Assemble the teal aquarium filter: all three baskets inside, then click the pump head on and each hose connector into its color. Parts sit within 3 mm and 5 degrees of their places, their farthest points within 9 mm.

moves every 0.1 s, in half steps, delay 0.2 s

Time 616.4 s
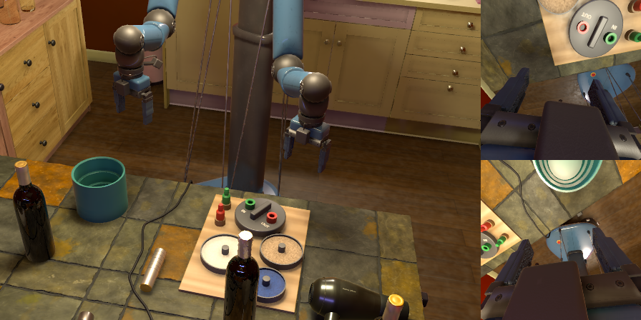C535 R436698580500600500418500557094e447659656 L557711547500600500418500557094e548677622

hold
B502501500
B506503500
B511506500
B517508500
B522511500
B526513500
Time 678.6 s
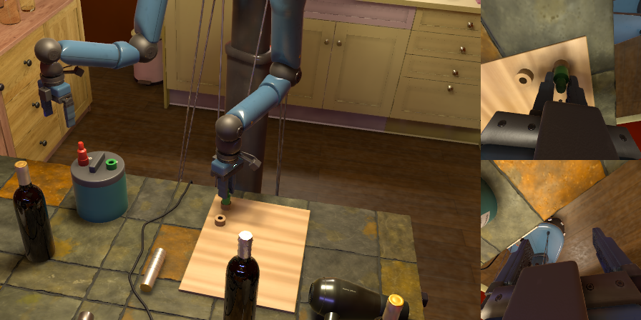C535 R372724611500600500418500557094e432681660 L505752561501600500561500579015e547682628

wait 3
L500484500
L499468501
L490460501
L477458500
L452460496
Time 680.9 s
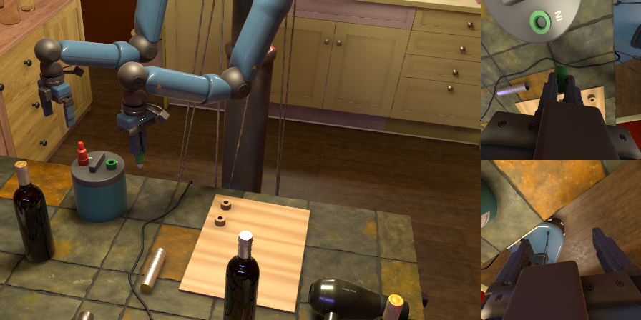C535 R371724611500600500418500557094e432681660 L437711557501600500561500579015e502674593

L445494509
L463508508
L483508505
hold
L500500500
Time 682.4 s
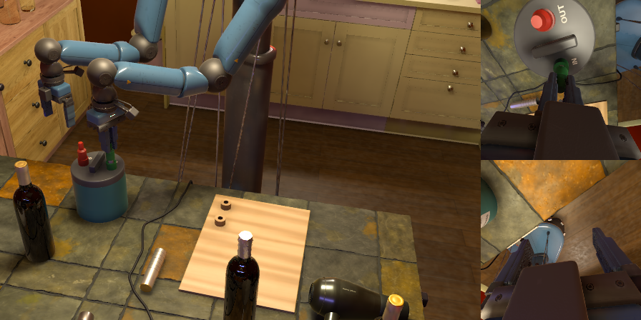C535 R372723611500600500418500557094e432681660 L421714558499600500561501579015e493669592

L503536500
L503542500
L503540500
hold
L503530500
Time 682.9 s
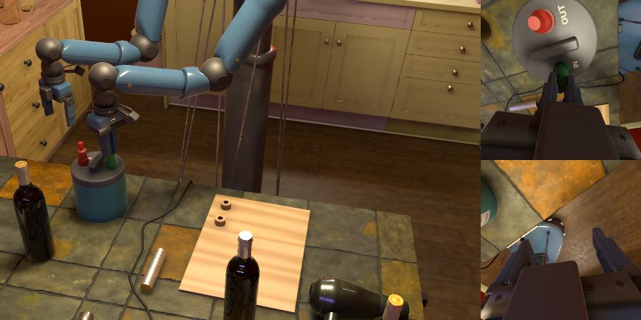C535 R372723612500600500418500557094e432681660 L421716558498600499561502579015e493669592

L503520500
L503508500
L503500500
L503498500
hold
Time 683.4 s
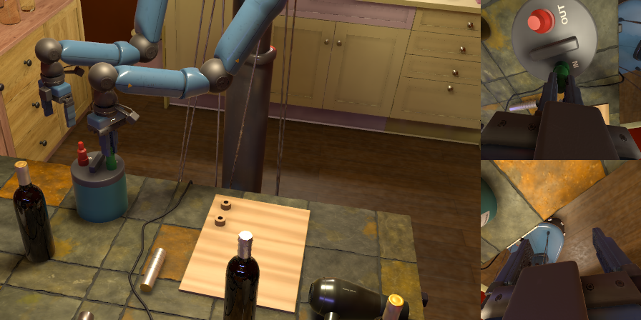C535 R371724611500600500418500557094e432681660 L421716558499600500561501579015e494670592

hold
hold
L501498501500500500522
hold
hold
hold
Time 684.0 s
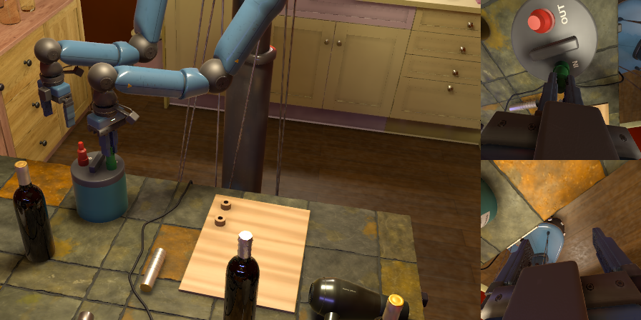C535 R371724611500600500418500557094e432681660 L421716558499600500561501579016e494670592

L500498500
hold
L499496499
L500484500
L500468500
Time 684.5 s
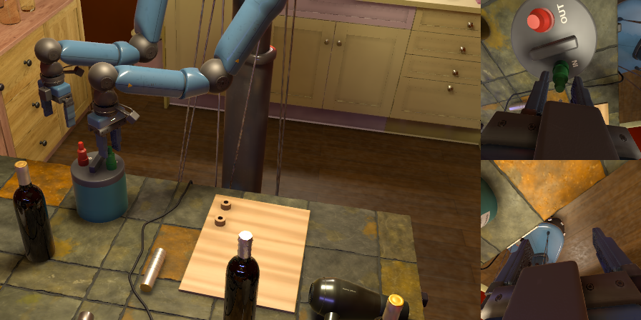C535 R371724611500600500418500557094e432681660 L421716558499600500561501579037e494669592

L500452500497500506500
L504440502494500511500
L527438513491500517500
L549440525490500521540
L562450530490500521540
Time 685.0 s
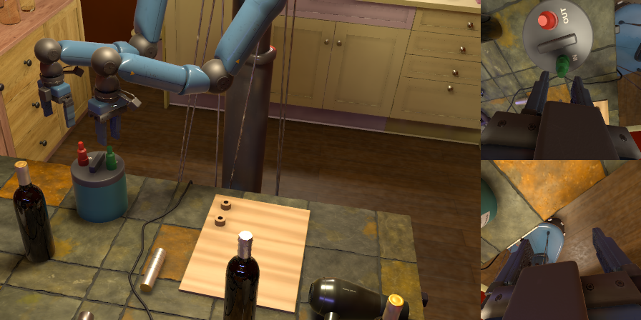C535 R371724611500600500418500557094e432681660 L425701560489599494560511579037e497672594

L563460528491500520540
L549474522494500514540
L531484515496500510540
L513492507498500504540
L503498503500500500533
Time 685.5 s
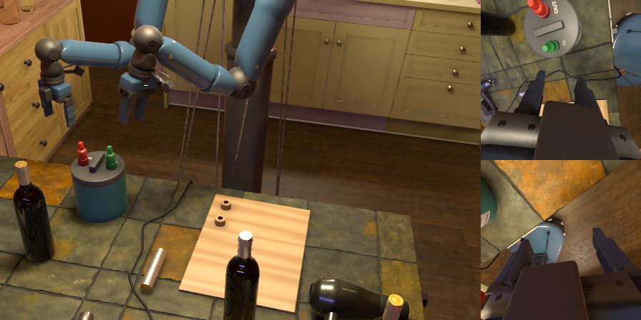C535 R372723611500600500418500557094e432681660 L438692566474596488558526578069e513679601

L500500500
hold
hold
hold
hold
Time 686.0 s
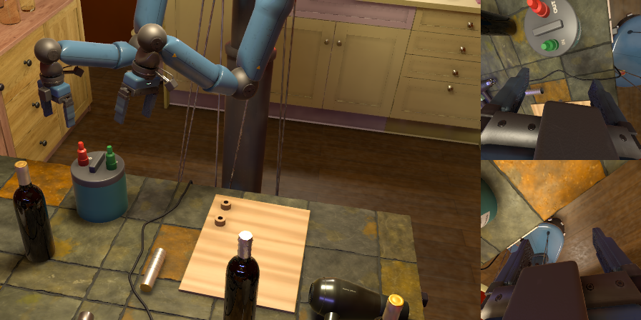C535 R371724611500600500418500557094e432681660 L438692566475596488558525578094e513679601

hold
hold
hold
hold
hold
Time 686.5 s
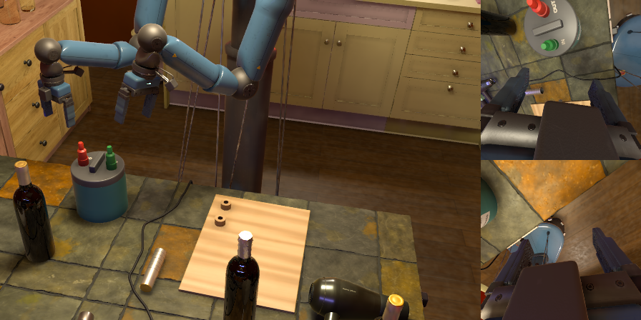C535 R371724611500600500418500557094e432681660 L438692566475596488558525578094e513679601

hold
hold
hold
hold
hold
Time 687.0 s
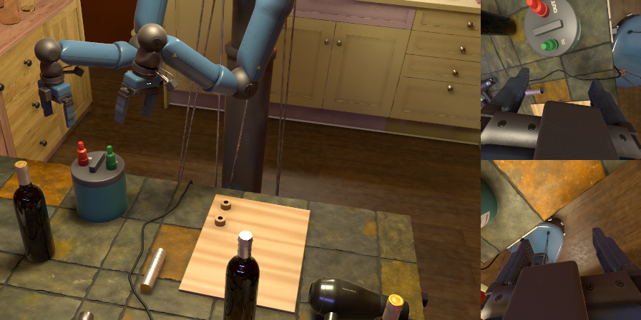C535 R372724611500600500418500557094e432681660 L438692566475596488558525578094e513679601

done
